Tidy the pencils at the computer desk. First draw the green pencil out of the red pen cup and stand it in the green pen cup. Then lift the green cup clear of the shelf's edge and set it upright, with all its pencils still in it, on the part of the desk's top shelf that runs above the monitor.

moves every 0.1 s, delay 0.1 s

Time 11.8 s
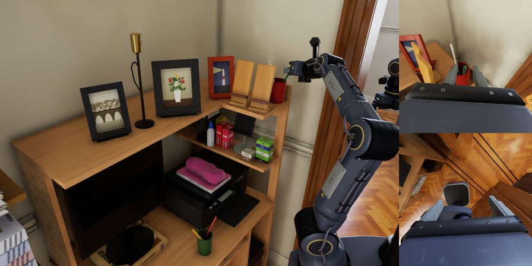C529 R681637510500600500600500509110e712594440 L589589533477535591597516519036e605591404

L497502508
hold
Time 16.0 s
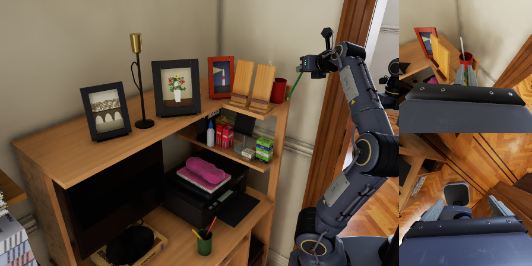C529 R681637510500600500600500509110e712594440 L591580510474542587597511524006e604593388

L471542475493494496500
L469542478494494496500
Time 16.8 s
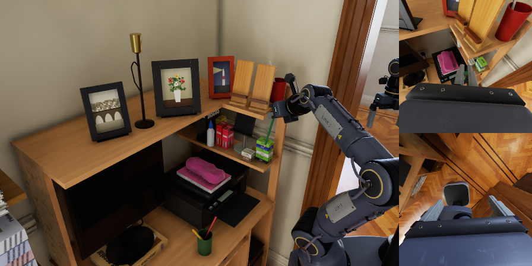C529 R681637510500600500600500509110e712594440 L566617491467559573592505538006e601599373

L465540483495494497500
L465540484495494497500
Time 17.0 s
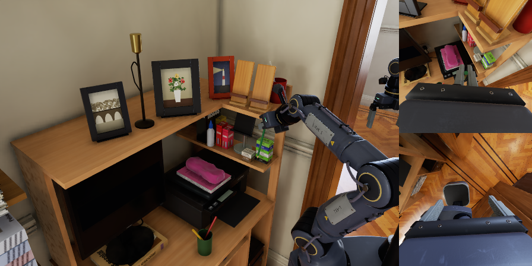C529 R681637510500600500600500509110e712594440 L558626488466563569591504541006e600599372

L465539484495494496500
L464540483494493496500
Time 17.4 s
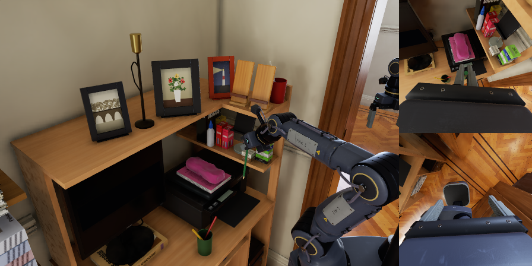C529 R681637510500600500600500509110e712594440 L543643481464570561587502548006e597597375

L465540484495494496500
L465540483495493496500
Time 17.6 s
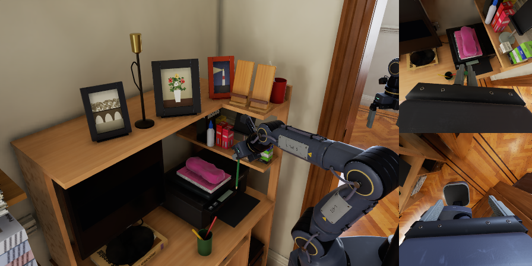C529 R681637510500600500600500509110e712594440 L533654477463574556585502553006e594596378

L464540483494493496500
L466538484494494497500
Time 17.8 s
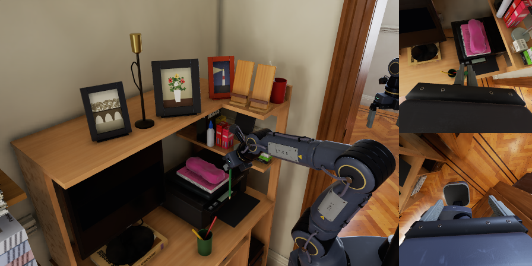C529 R681637510500600500600500509110e712594440 L528660474464577552583501556006e590594382

L466538484495494497500
L469534486496494497500
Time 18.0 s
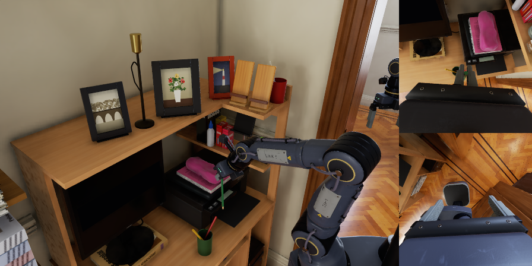C529 R681637510500600500600500509110e712594440 L518671470463581546580502560006e584592387

L475527488496495498500
L484518492497497499500
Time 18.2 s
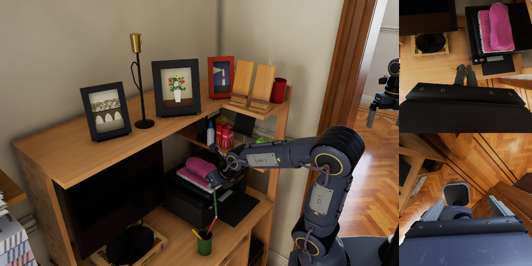C529 R681637510500600500600500509110e712594440 L511679467464583542577502564006e579591393

L493508495
hold
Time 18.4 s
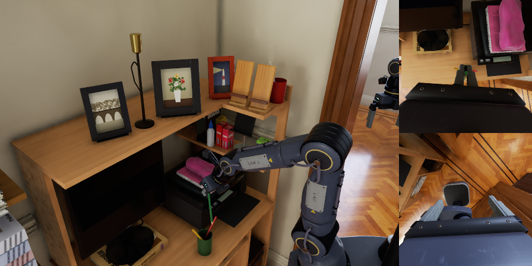C529 R681637510500600500600500509110e712594440 L507684466463585539575502566006e575591396

hold
L500499499
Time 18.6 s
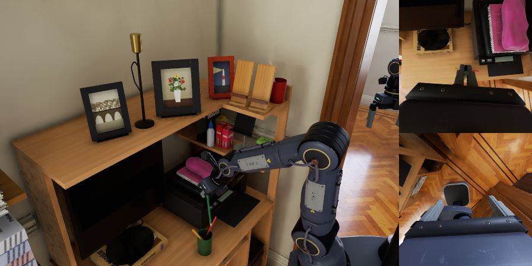C529 R681637510500600500600500509110e712594440 L507684465463585539575503566006e575591396

hold
L499500501
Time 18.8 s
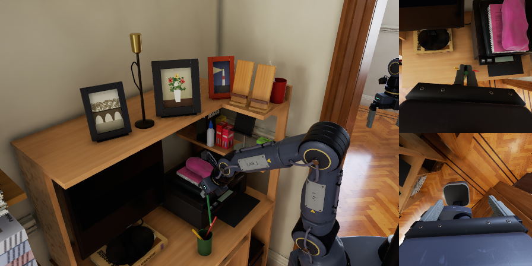C529 R681637510500600500600500509110e712594440 L507684465463585539575503566006e575591396

L494501507500499500500
L487503515
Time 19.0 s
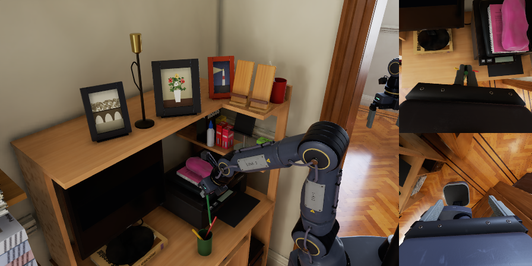C529 R681637510500600500600500509110e712594440 L506684466463585538575503566006e574591396

L478508524501498500500
L474514527501497500500
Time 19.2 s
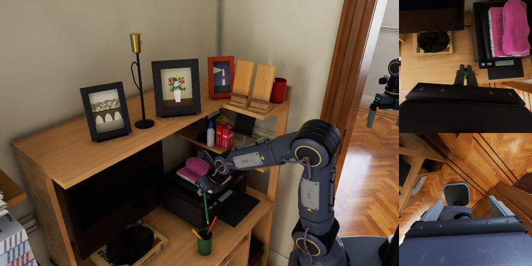C529 R681637510500600500600500509110e712594440 L503685470463585538575503567006e571592399

L480525521
L491533510501499501500
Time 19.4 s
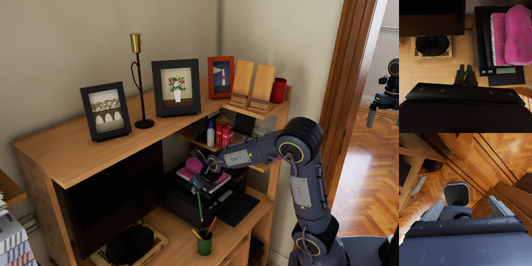C529 R681637510500600500600500509110e712594440 L498688475463585538573502568006e563593405

L499536500
L503535494
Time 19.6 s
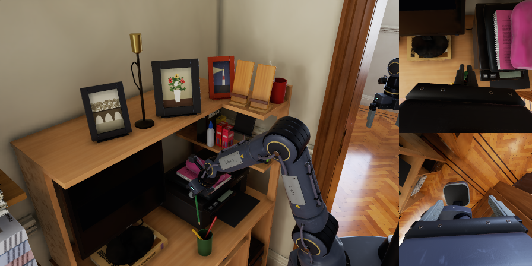C529 R681637510500600500600500509110e712594440 L495695478462585538573502569006e557595410

L504535493
L505535494
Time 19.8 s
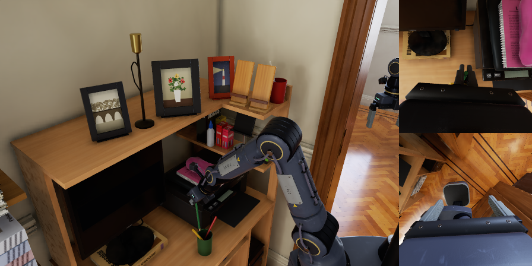C529 R681637510500600500600500509110e712594440 L496703477462584538573502569006e554597414

L506534494
L505531494
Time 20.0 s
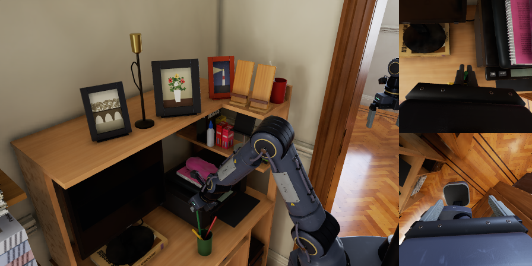C529 R681637510500600500600500509110e712594440 L497711475462584538573502569006e551598419

L503527494e497510536
L503523494
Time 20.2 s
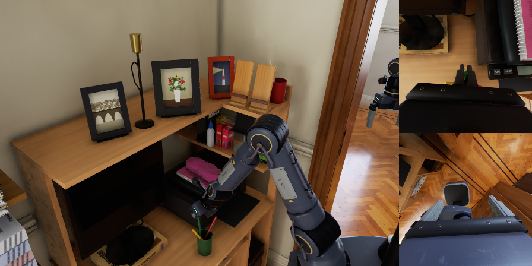C529 R681637510500600500600500509110e712594440 L498719474462584538573502569006e549600426

L503520495
L502517496
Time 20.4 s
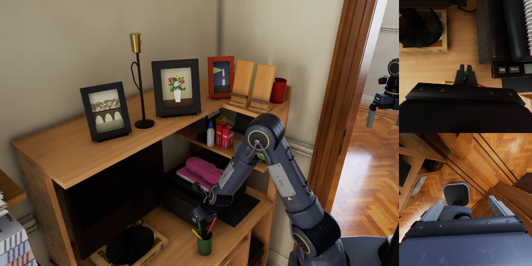C529 R681637510500600500600500509110e712595440 L498724473462584538573502569006e549603433

L501510497
L501504498
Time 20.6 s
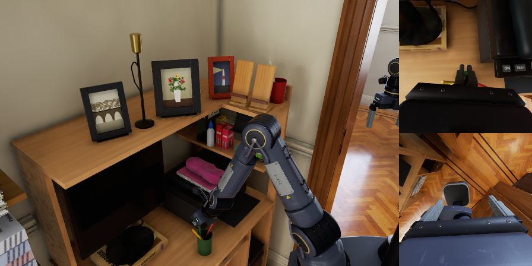C529 R681637510500600500600500509110e712595440 L499728473462584538573502569006e548605438

hold
hold
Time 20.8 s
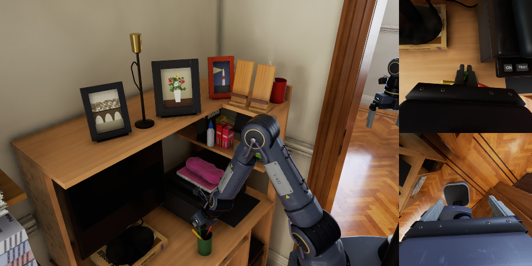C529 R681637510500600500600500509110e712595440 L499728473462584538573502569006e547606439

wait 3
L501499500
hold
L501499500
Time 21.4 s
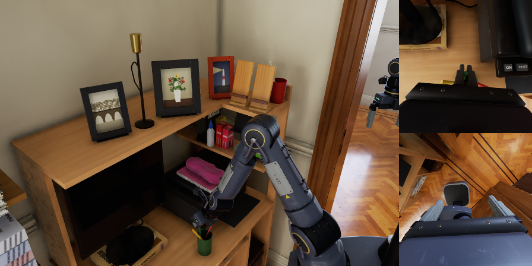C529 R681637510500600500600500509110e712595440 L499728473462584538573502569006e547606439

hold
hold
L501499499500500500524
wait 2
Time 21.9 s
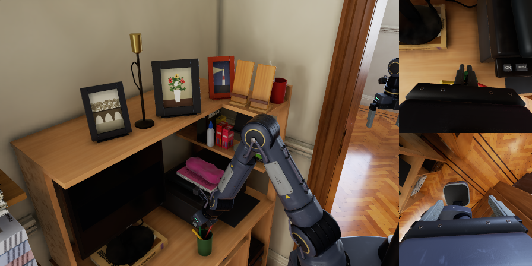C529 R681637510500600500600500509110e712595440 L499728473462584538573502569006e547606439

hold
hold
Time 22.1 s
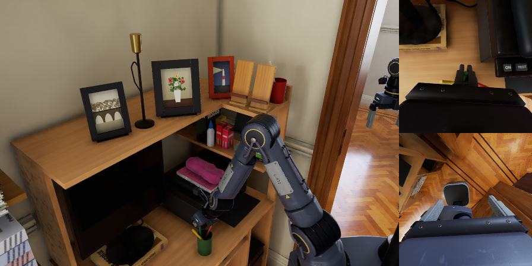C529 R681637510500600500600500509110e712595440 L499728473462584538573502569013e547606439

hold
L502499498
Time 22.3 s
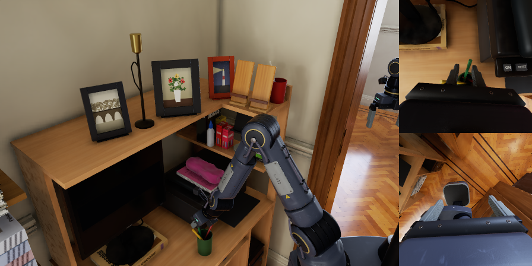C529 R681637510500600500600500509110e712595440 L499728473462584538573502569030e547606439

L505498495501503501500
L510497491503506502504
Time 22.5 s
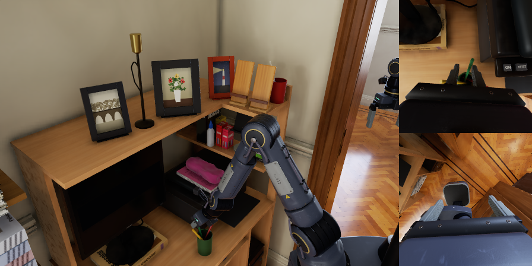C529 R681637510500600500600500509110e712595440 L499728473462584538573502569030e547606439

L516495485506509503500
L522495479508511504513
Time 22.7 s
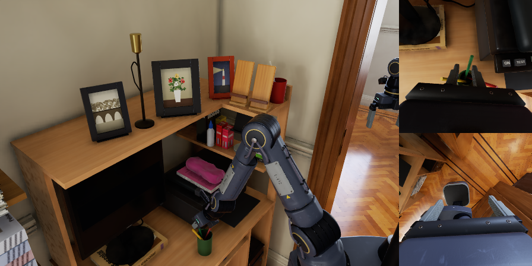C529 R681637510500600500600500509110e712595440 L501728471462583541575502566030e547605438

L524498476509512505500
L524503476511511506521
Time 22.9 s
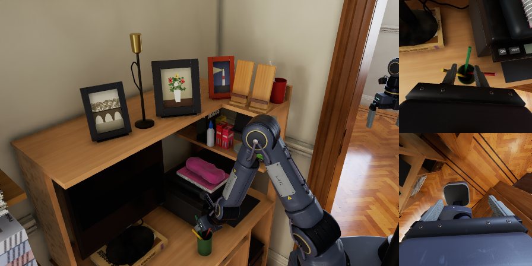C529 R681637510500600500600500509110e712595440 L504727468463580547579501561041e547604435

L521511477512510506500
L516519479513508506535
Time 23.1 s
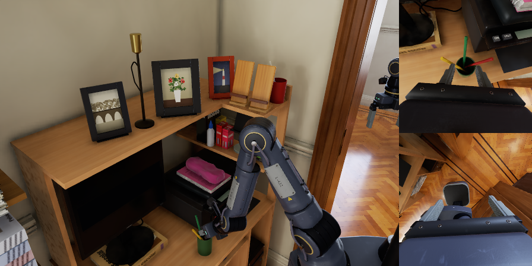C529 R681637510500600500600500509110e712595440 L509727463464575555584500554050e543607435

L510527482513506507500
L505529485512503507522
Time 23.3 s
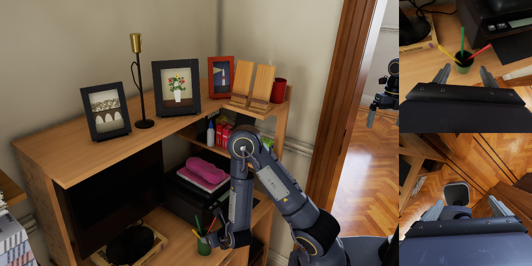C529 R681637510500600500600500509110e712595440 L514730458465569564588500548071e533617439

L502524489510500505500
L501515493507498503500
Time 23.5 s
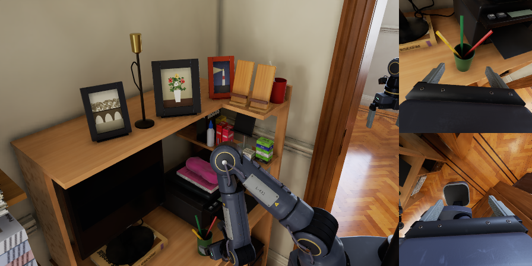C529 R681637510500600500600500509110e712595440 L515738454464559572590500544100e522632441

hold
L501501499
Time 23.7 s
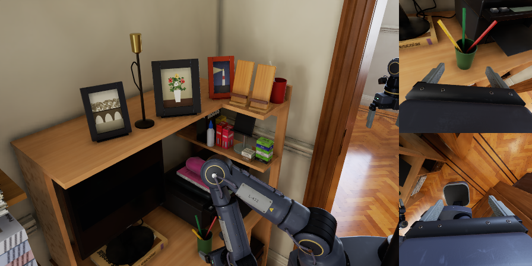C529 R681637510500600500600500509110e712595440 L515741453462554575589500546100e516642440

hold
hold
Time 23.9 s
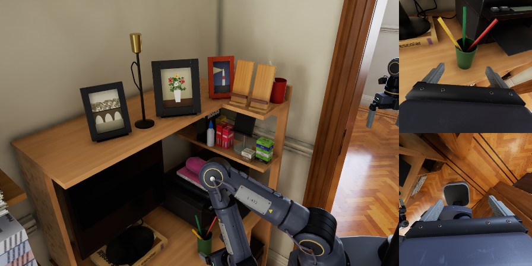C529 R681637510500600500600500509110e712595440 L515742453461553575589500546100e516643440

L497501501500503500500
L494503504500506501497
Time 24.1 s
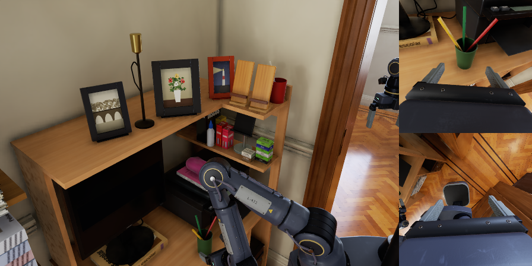C529 R681637510500600500600500509110e712595440 L515742453461553575589500546100e516643440

L492508511500506501500
L491512518500505500500
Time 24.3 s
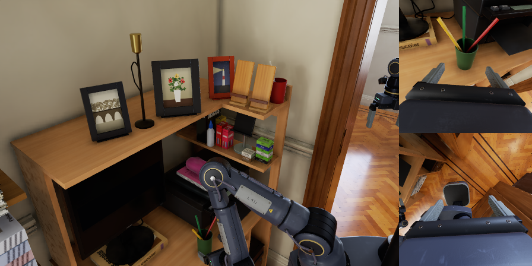C529 R681637510500600500600500509110e712595440 L514743454464553577591500542100e516643440

L491513521
L491513520500501500491
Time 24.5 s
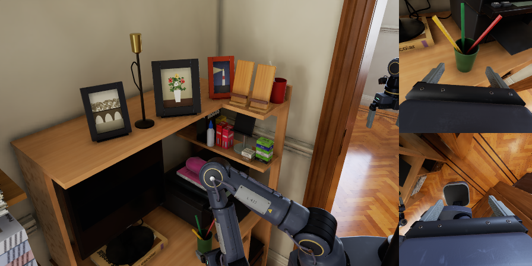C529 R681637510500600500600500509110e712595440 L512745458467553578592500538099e516644442

L492513520e503510514
L492513519
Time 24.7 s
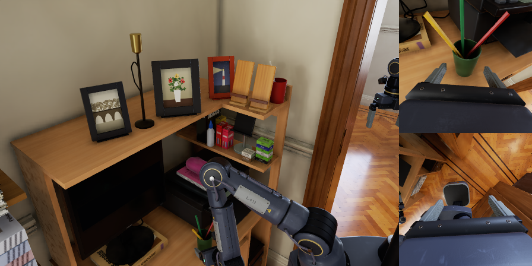C529 R681637510500600500600500509110e712595440 L510749462468553579593500538090e517646445

L494512517
L495509514
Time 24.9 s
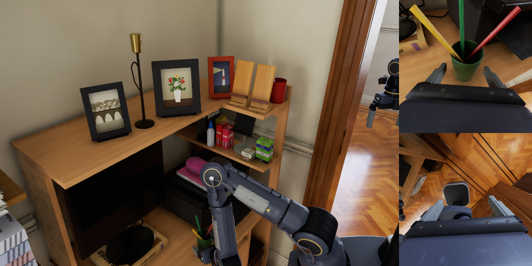C529 R681637510500600500600500509110e712594440 L508752467468553579593500537090e517648448

L497504508
L499500502500500500497
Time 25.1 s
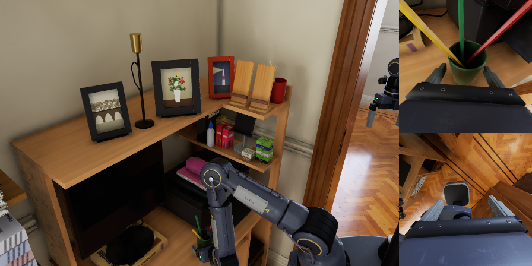C529 R681637510500600500600500509110e712594440 L507754470468553579593500538090e518649449

hold
L501499499500500500460
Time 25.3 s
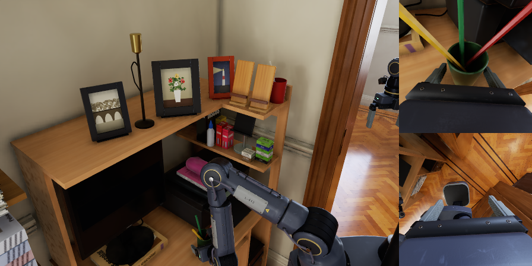C529 R681637510500600500600500509110e712594440 L506754471468553578593500538090e518649450

hold
hold
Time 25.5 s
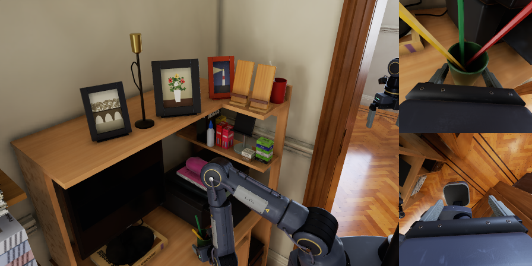C529 R681637510500600500600500509110e712594440 L506754471468553578593500538080e518649450

hold
hold
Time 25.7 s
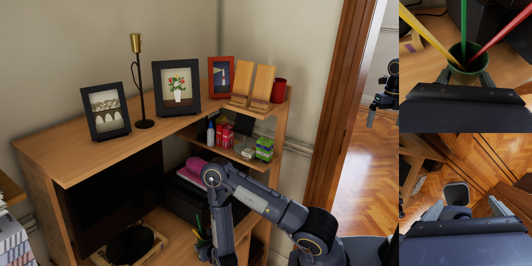C529 R681637510500600500600500509110e712594440 L506754471468553578593500538061e518649450

hold
L501490499500499500500
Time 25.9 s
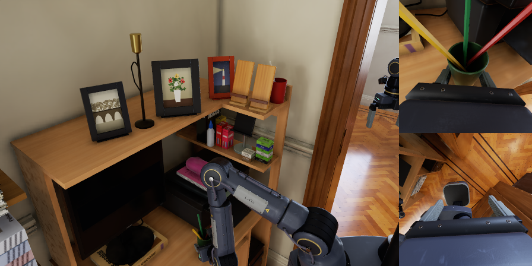C529 R681637510500600500600500509110e712594440 L506754471468553578593500538061e518649450

L500479499500498500500
L500470499500497501500
